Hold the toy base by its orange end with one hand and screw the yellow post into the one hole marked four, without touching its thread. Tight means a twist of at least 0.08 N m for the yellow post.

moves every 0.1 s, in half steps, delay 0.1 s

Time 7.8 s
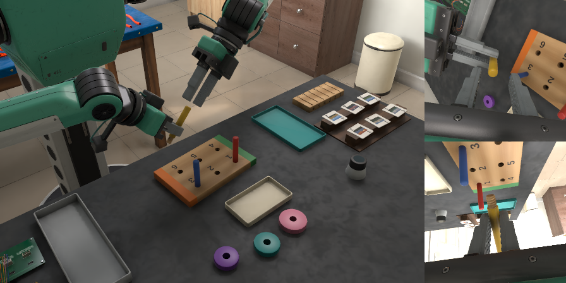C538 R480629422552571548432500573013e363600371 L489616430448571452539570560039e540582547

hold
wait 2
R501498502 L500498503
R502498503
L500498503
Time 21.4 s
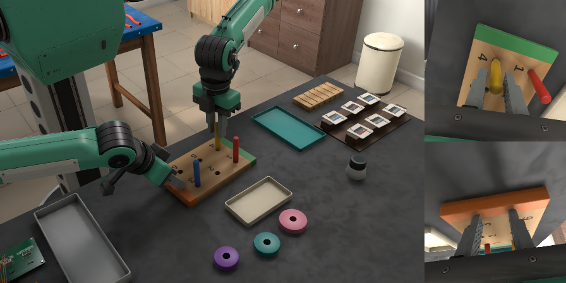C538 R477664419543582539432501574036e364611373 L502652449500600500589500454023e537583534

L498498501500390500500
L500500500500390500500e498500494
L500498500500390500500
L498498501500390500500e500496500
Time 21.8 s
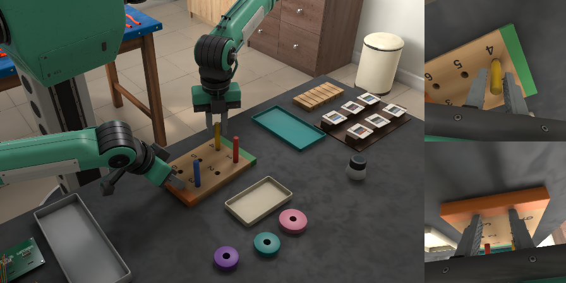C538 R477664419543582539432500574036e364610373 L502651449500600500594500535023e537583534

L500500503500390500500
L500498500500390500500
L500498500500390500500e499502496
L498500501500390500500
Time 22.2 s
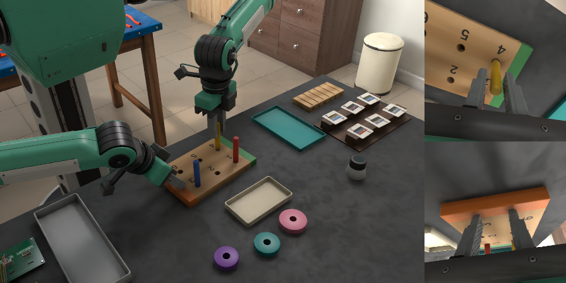C538 R477664419543582539432500574036e364610373 L502651449500600500538500593023e537583534

L498500501500390500500e500496500
R498512501 L500502503500390500500
L500496500500404500500
R498510501 L500496500500446500500
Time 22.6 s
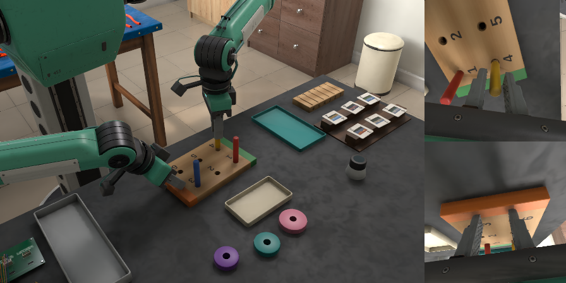C538 R477664419543582539432500574036e364611373 L502651449500600500458500591023e537583534

L500500500500482500500
hold
hold
hold
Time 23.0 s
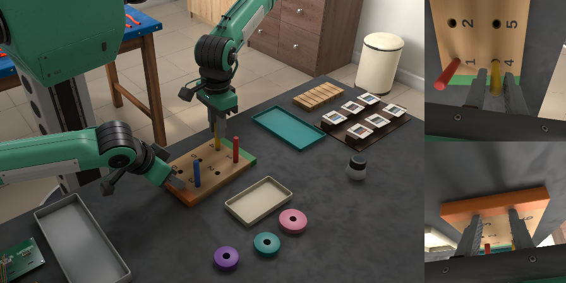C538 R477664419543582539432500574036e364611373 L502651449500600500445500583023e537583534

L498498501500502500477
hold
hold
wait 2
L500500500500532500500
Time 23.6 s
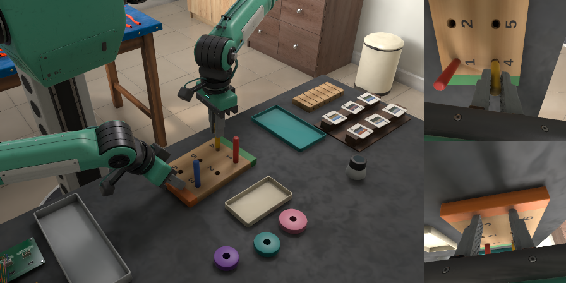C538 R477664419543582539432500574036e364611373 L502651449500600500445500584013e537583534

L500500500500578500500e500494500
L500500500500604500500
L500500500500610500500
L500500500500610500500e501500502
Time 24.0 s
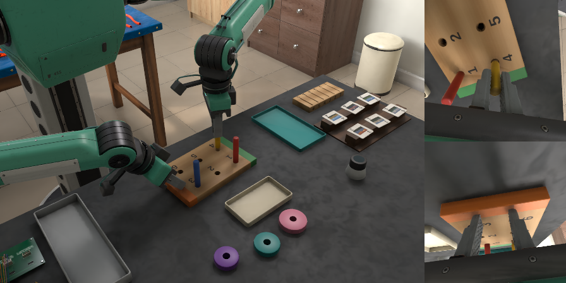C538 R477664419543582539432500574036e364611373 L502651449500600500500500600013e537583534

L500500500500610500500
L500500500500610500500
L500500500498610501500e500502500
L499500498498610501500
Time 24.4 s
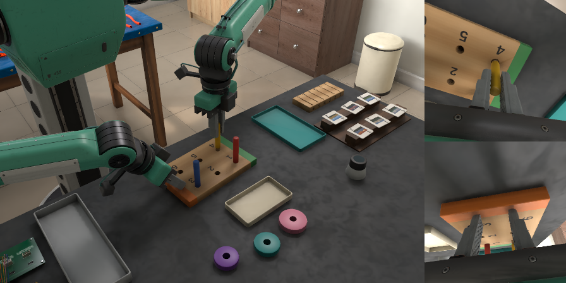C538 R477664419543582539432500574036e364611373 L502652449500600500574500567013e537583534

L499500498500610500500
L499500498500610500500e499502496
L499500498498610501500
L497500500498610501500
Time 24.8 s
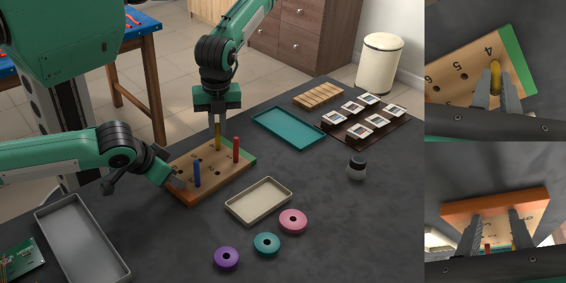C538 R477664419543582539432500574036e364610373 L502652449500600500600500491013e537583534

L497500500501610502500e498500494
L497500500501610502500
L497500500500610500500
L497500500501610502500e499504496
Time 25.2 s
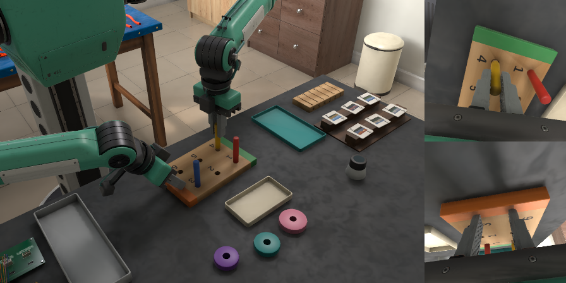C538 R477664419543582539432500574036e364611373 L502652449500600500561500421013e537583534

L496500501501612502500
L496500501500612500500
L496500501501610502500e498502494
L496500501501610502500
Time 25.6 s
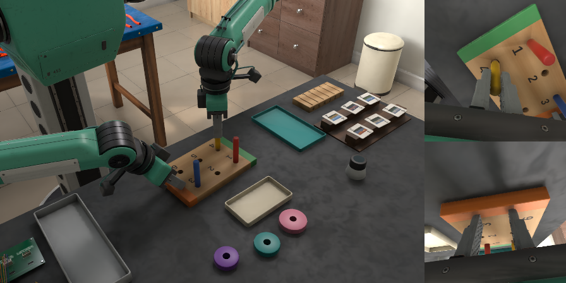C538 R477664419543582539432500573036e364610373 L502652449500600500482500402013e537583534

L496500501501610502500e498500494
L497500502501610502500
L497500502500610500500
L497500502500610500500e499500498
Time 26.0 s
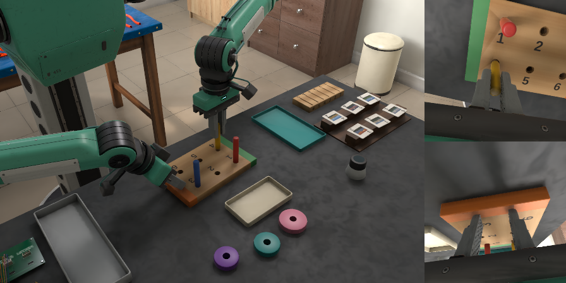C538 R477664419543582539432500573036e364610373 L502652449500600500415500447013e537584534

L497500502501608502500
L497500502502578499500
L498500501500534500500
hold
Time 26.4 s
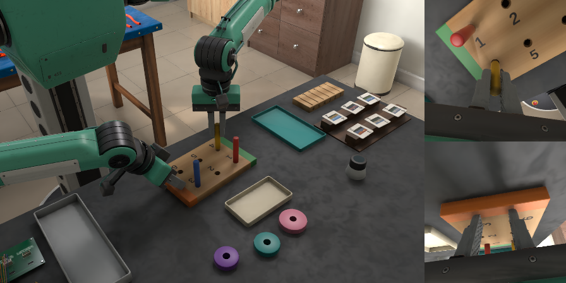C538 R477664419543582539432500573036e364611373 L502652449501600500400501509013e537584534

hold
L498498501502500499510
hold
hold
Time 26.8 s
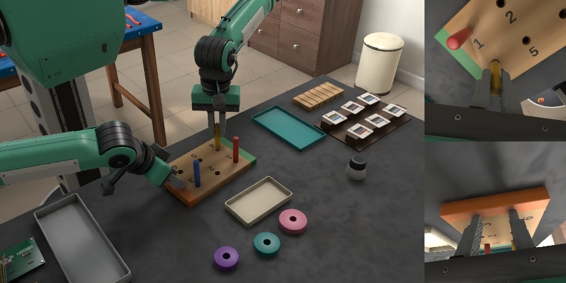C538 R477664419543582539432500573036e364611373 L502652449500600500401500510016e537584533

L500500503
L500500503500498500500
L500500500500466500500
L500498500500422500500
L498498501500398500500e501502502
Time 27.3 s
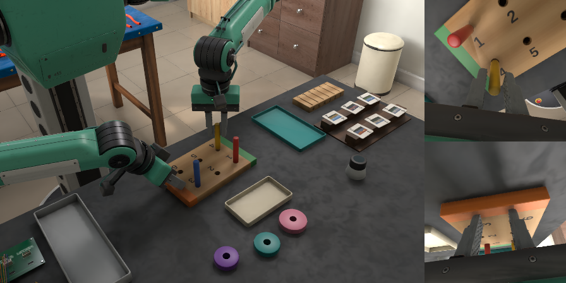C538 R477664419543582539432500573036e364611373 L502652449501600500400501500023e537584533

L498500501499392498500
L498500501499390498500e500496500
L498500501500390500500
L501498502500390500500
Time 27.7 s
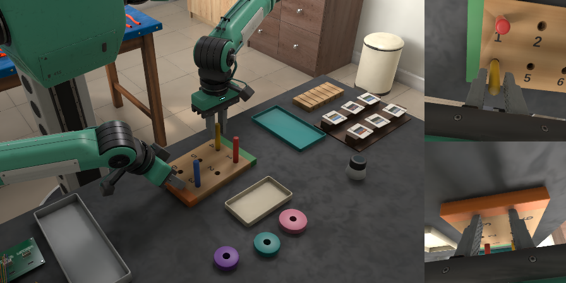C538 R477664419543582539432500573036e364611373 L502652449500600500438500422023e537584533

L500498500500390500500e500496500
L498498501500390500500
L500498500500390500500
L500500500500390500500
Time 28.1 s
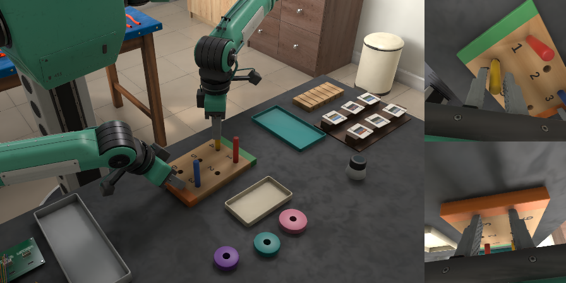C538 R477664419543582539432500573036e364612372 L502652449500600500516500401023e537584534

L500500503502390499500e499498496
L500498503502390499500
L500498500500390500500
L500500500500390500500e500498500
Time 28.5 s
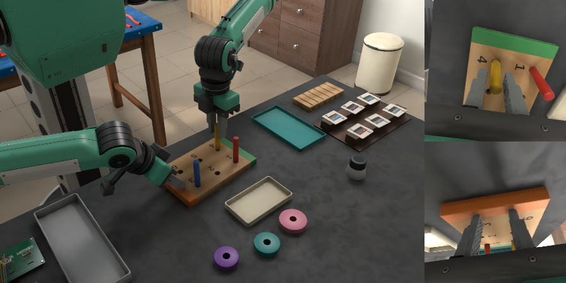C538 R477664419543582539432500573036e364611373 L502652449500600500577500436023e537583533

R500512503 L500500500500390500500
L498498501500390500500
R500510503 L498498501500390500500e500498500
L500500500500390500500
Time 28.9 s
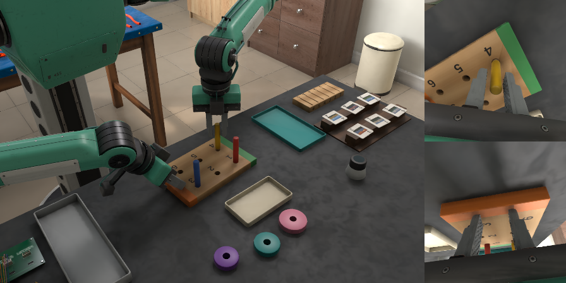C538 R477664419543582539432500573036e364611373 L502652449499600500597501524023e537583534

L500500500500390500500
L498500501500390500500e500498500
L500498503500390500500
L498498501500390500500
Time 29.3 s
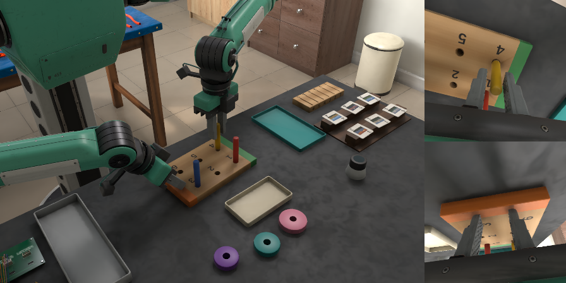C538 R477664419543582539432500573036e364612372 L502652449500600500548501588023e537583534

L500498500500390500500
L500500500500390500500e499500496
L501500502500390500500
L500500503500422500500
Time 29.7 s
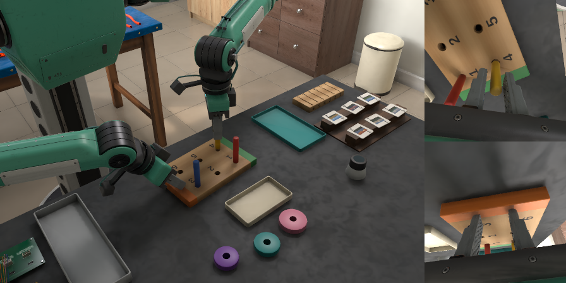C538 R477664419542582539432500573036e364611373 L502652449500600500467500594023e537583534

L500500503500468500500
hold
hold
L498498501500500500477
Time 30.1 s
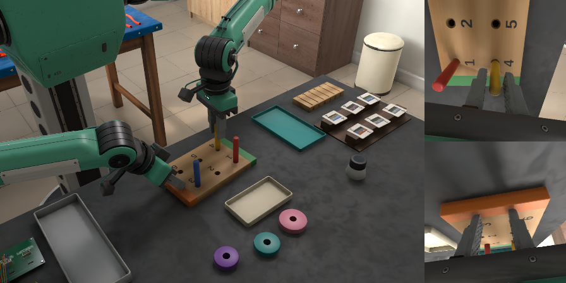C538 R477664419543582539432500573036e364611373 L502652449500600500445500584023e537583534

hold
hold
hold
L500498500499502498500
L500498500500534500500e498498494
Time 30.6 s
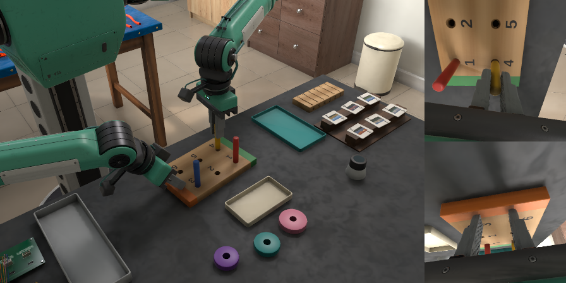C538 R477664419542582539432500573036e364611373 L502652449500600500445500584013e537583534

L500500500500576500500
L498500501500602500500e500496500
L498500501500610500500
L498500501500610500500
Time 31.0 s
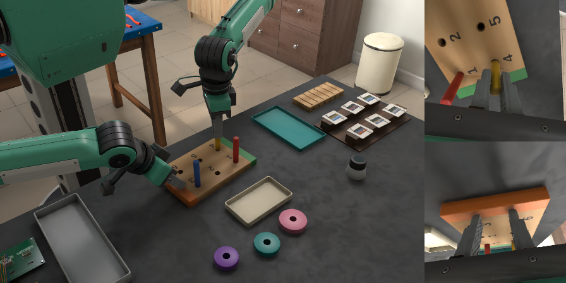C538 R477664419543582539432500573036e364611373 L502652449500600500500500600013e537582534

L500500500500610500500e499504496
L500500500500610500500
L500500500498610501500
L497500500498610501500e500504500
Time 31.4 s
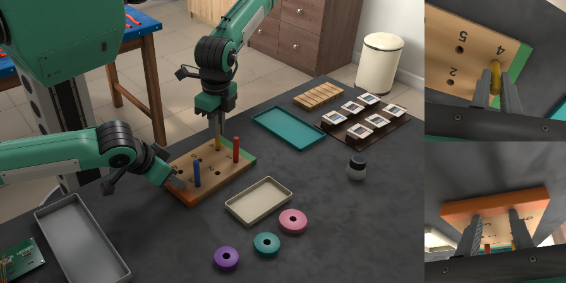C538 R477664419543582539432500573036e364611373 L502652449500600500574500567013e537583534

L497500500500610500500
L497500500500610500500
L497500500500610503500e500500500
L497500500501610502500
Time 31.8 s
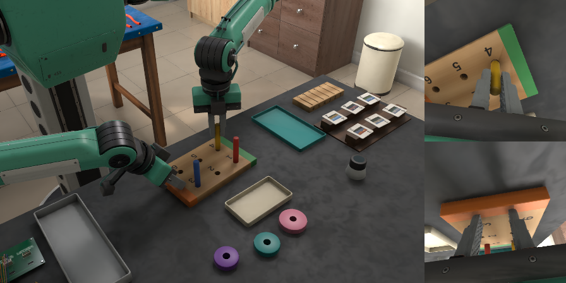C538 R477664419542582539432500573036e364611373 L502652449500600500600500491013e537583534

L497500500500610500500
L497500500498610501500e500504500
L497500500501610502500
L497500500501610502500
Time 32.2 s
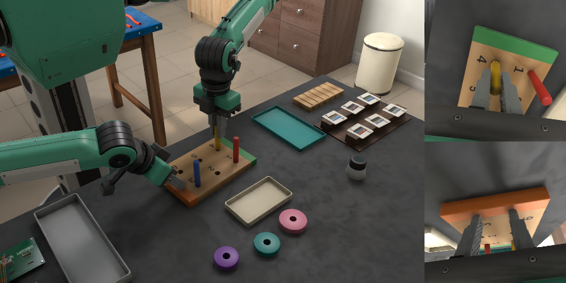C538 R477664419542582539432500573036e364612372 L502652449500600500561500421013e537584533

L497500500498610501500e499504496
L496500501500612500500
L496500501501612502500
R497512502 L497500502501610502500e500504500
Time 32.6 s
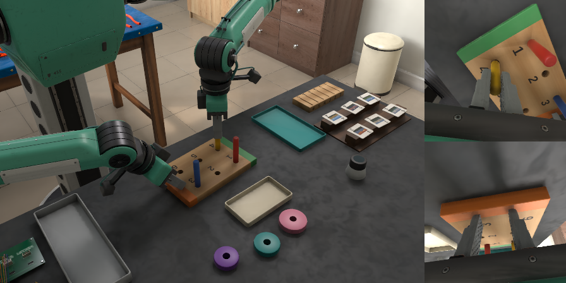C538 R477664419542582539432500573036e364610373 L502652449501600500482500402013e537584533

L498500501501610502500
L498500501501610502500e498502494
R497510502 L498500501500610500500
L498500501500610500500
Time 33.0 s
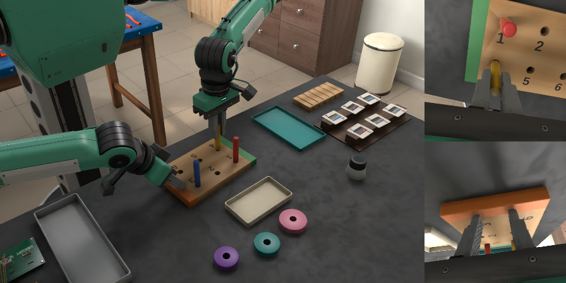C538 R477664419543582539432500573036e364610373 L502653449500600500415500447013e537584534

L498500501501608502500e498500497
L498500501500576500500
L498498501500534500500
hold
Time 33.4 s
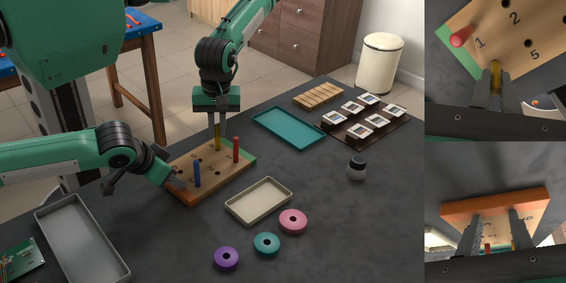C538 R477664419543582539432500574036e364612372 L502653449500600500400500509013e537584534

hold
L498498501500498500510
hold
L498498501500500500500
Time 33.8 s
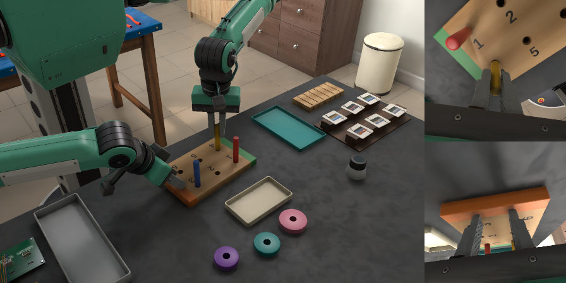C538 R477664419543582539432501574036e364612372 L502653449500600500400500510023e537584534

hold
hold
L498500501500468500500
L498500501500422500500
L501500502502396499500e498496494
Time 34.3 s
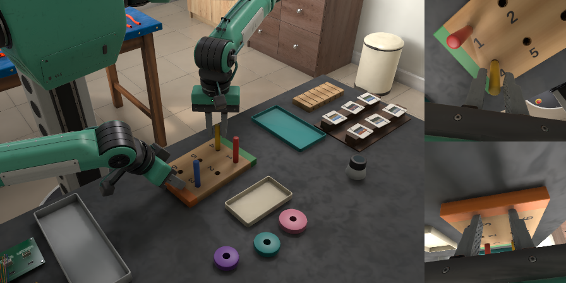C538 R477664419543582539432501574036e364612372 L502653449500600500400500492023e537585534

L501498502502390499500
L498498501500390500500
L498500501500390500500e500500500
L500498500499390498500
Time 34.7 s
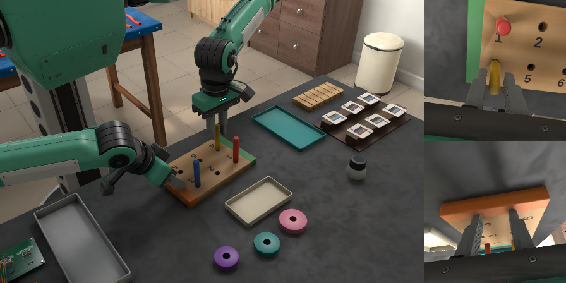C538 R477664419543582539432501574036e364612372 L502653449500600500438500422023e537584534

L498498501499390498500
L498498501500390500500e499502496
L500500500500390500500
L500500500500390500500e498500494
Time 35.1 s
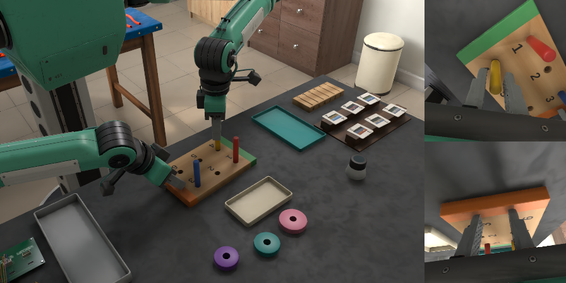C538 R477664419543582539432500574036e364612372 L502653449500600500506500400023e537584534

L498500501500390500500
L498496501500390500500e499496498
L498498501500390500500
L498498501500390500500
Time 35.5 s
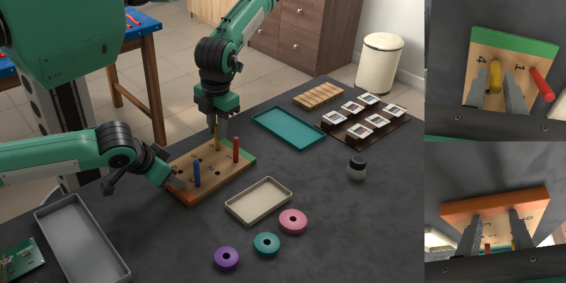C538 R477664419543582539432501574036e364612372 L502653449500600500584500445023e537583534

L498500501500390500500e500498500
L501500502500390500500
L500498500500390500500e498498494
L498498501500390500500
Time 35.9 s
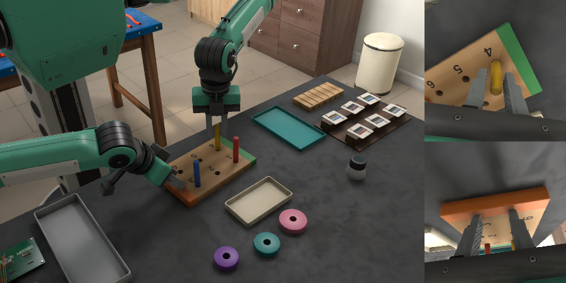C538 R477664419543582539432500574036e364612372 L502653449500600500597500525023e537583534

L498500501500390500500e498498494
R498512501 L500500503500390500500
L500498500500390500500e500496500
L500498500500390500500
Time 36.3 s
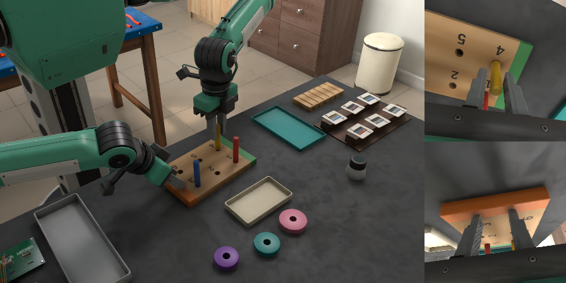C538 R477664419543582539432501574036e364612372 L502653449500600500547500588023e537582533

L500498500500392500500
R497510502 L498500501500422500500
hold
L498498501500494500500
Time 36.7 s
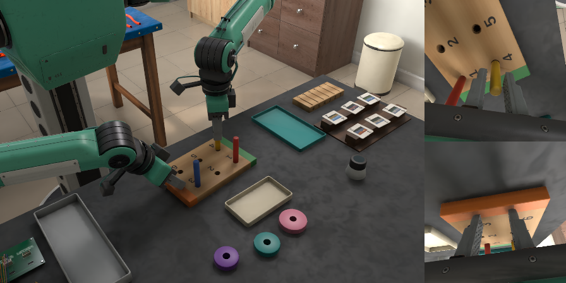C538 R477664419543582539432500574036e364612372 L502653449500600500484500599023e537583533

hold
L500498500500500500477
Le499492498
hold
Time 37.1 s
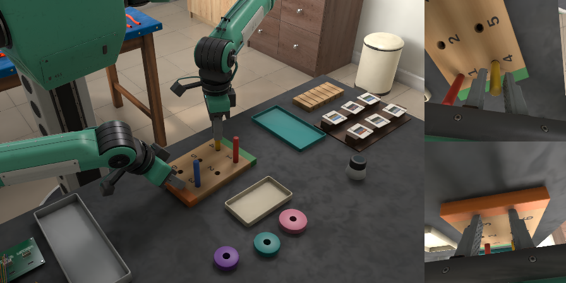C538 R477664419543582539432501574036e364612372 L502653449500600500483500599014e537582533

hold
L498500501500502500500
L498500501500534500500
L498500501500578500500
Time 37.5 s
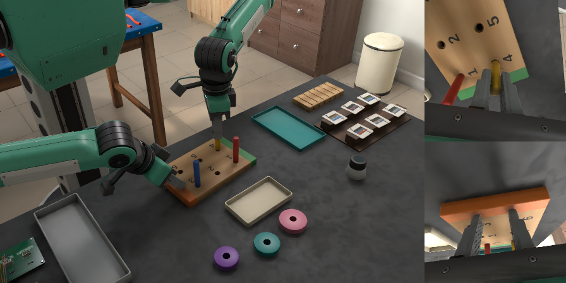C538 R477664419543582539432501574036e364612372 L502653449500600500487500599013e537581533

L500500500500602500500e500506497
L500500500500608500500
L500500500500610500500
R500512503 L498500501500610500500e500500500
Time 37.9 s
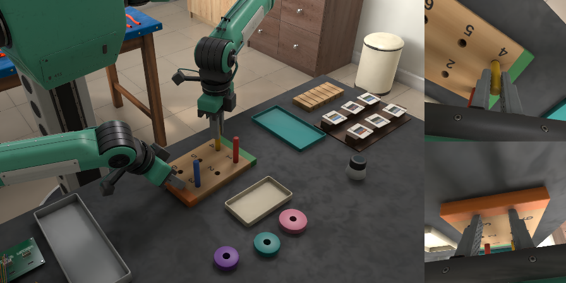C538 R477664419543582539432501574036e364612372 L502653449500600500550500587013e537582533

L498500501500610500500
L497500500500610500500
R497510502 L497500500501610502500e499504496
L497500500501610502500
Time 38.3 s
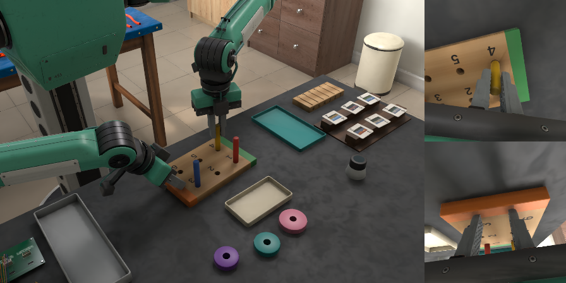C538 R477664419543582539432500574036e364612372 L502653449500600500599500512013e537583533

L497500500501610502500
L497500500501610502500e499506496
R500510503 L497500500501610502500
L497500500500610500500e498500494
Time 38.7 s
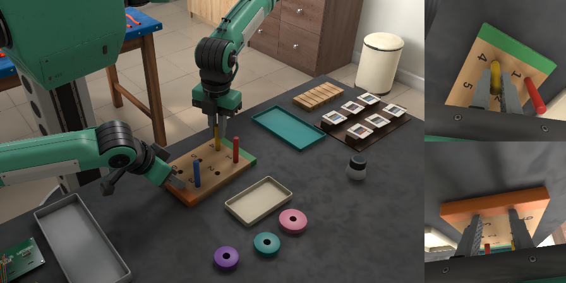C538 R477664419543582539432500574036e364612372 L502653449500600500576500435013e537584533

L497500500501612502500
L496500501501612502500
L496500501500610500500e499504496
L496500501501610502500
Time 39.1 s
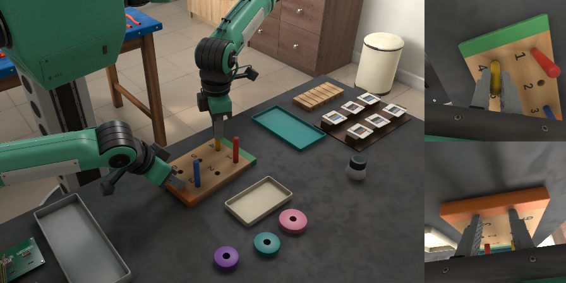C538 R477664419543582539432500574036e364612373 L502653449501600500503500400013e537584533

L496500501501610502500e498502494
L497500502501610502500
L497500502501610502500e500500500
L497500502501610502500
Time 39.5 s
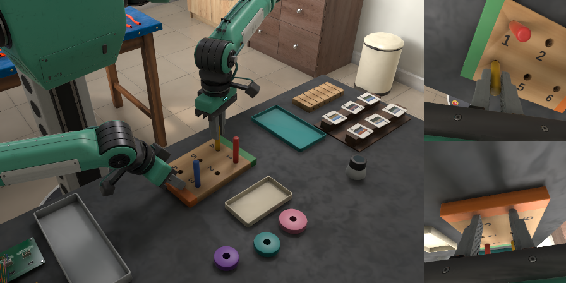C538 R477664419542582539432500573036e364612372 L502653449500600500428500430013e537584534

L497500502500610500500
R497510502 L497500502500610500500e500502500
L498500501501578502500
L498500501501532502500
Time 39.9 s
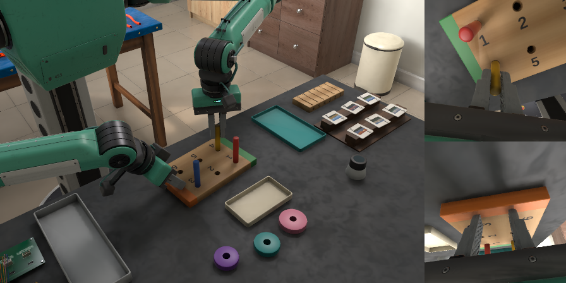C538 R477664419543582539432500573036e364612372 L502653449501600499400500495013e537584534

L498500501500506500500
hold
L498500501500500500510
hold
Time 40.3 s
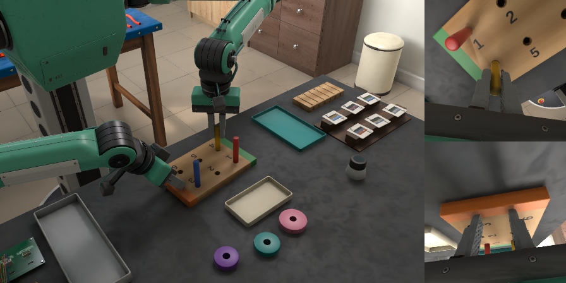C538 R477664419543582539432501574036e364612372 L502653449500600500400500510016e537584534

hold
L500498503500468500500
L500498503500426500500
L500498500500402500500e498500494
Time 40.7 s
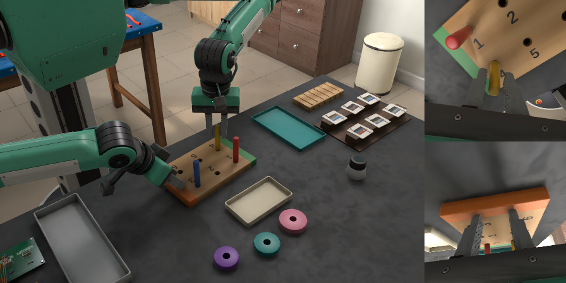C538 R477664419543582539432500574036e364613372 L502653449500600500400500493023e537585534

L500498500502396499500
L498498501502394499500e498496494
L498500501500394500500
R500512503 L498500501500396500500
